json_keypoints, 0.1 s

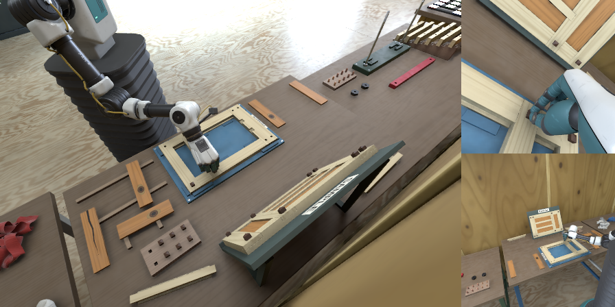R 533 -368 872, 7 -5 -100, 70 -71 8, 0, tips 14 42 124, 16 53 126, 7 43 70, -10 41 62, -22 40 56. Base. Camera 717 -814 1560, -16 60 -79, 98 17 -6
{"arm": {"points": [524.4, -362.9, 991.7, 525.8, -361.3, 871.3, 539.8, -375.5, 872.9], "thumb": [13.9, 42.3, 124.0], "index": [16.4, 53.0, 125.7], "middle": [6.6, 43.4, 69.6], "ring": [-9.6, 40.9, 61.5], "little": [-21.7, 39.9, 55.9]}, "base": [0.0, 0.0, 0.000]}

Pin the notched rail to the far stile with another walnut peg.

{"arm": {"points": [521.2, -362.9, 979.5, 519.8, -360.5, 859.2, 533.8, -374.8, 860.4], "thumb": [16.0, 48.6, 122.0], "index": [17.4, 45.7, 123.2], "middle": [6.6, 43.4, 69.7], "ring": [-9.6, 41.0, 61.4], "little": [-21.5, 39.9, 56.1]}}
